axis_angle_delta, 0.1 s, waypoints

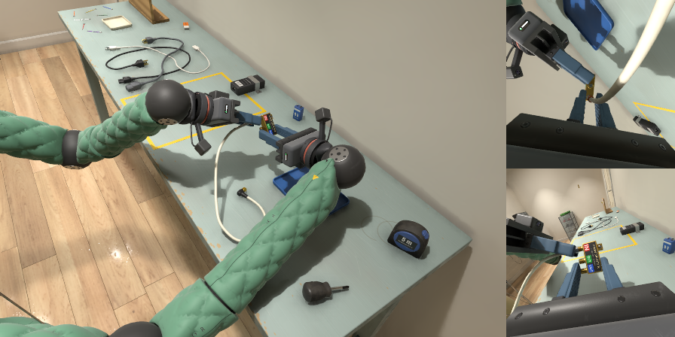R 919 35 123, -30 93 -19, 95 29 -10, 37. L 880 60 149, 90 1 -44, -29 77 -57, 17. Camera 603 -549 631, 31 66 -69, 92 -39 4

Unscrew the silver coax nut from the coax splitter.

right position: 0.0 0.1 0.0; rotation: -0.29 0.17 0.94 0.3; gripper: 0.0
left position: 0.1 -0.1 0.1; rotation: 0.95 0.30 -0.10 40.5
